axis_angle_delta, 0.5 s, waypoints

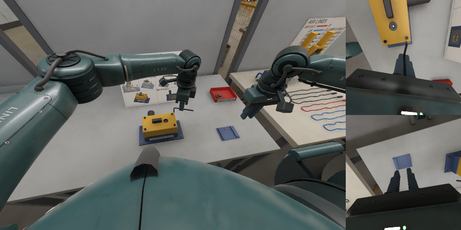R 338 -348 1051, 1 0 -100, 1 100 0, 20. L 461 -117 1011, 1 5 -100, 93 -38 -1, 4. Base. Head -10 50. Camera 105 -13 1394, 63 -11 -77, -17 -99 0

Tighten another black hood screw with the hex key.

right position: 0.0 0.0 0.0; rotation: 0.20 0.08 -0.98 0.3
left position: 0.3 0.9 -1.4; rotation: 0.33 0.22 -0.92 1.6; gripper: 0.0
base: 0.0 0.0 0.0
head: -0.1 -0.1
